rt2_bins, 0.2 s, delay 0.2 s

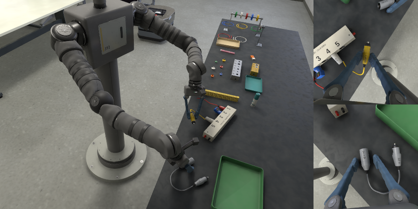R 735 -167 20, 14 46 -88, 95 -30 -1, 50. L 616 55 85, 25 -26 -93, -73 -68 -1, 22. Camera 954 -698 872, -45 59 -67, 77 64 5

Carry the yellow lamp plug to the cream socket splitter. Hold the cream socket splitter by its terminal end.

0 126 124 146 128 126 128 142 125 148 132 128 128 156 255
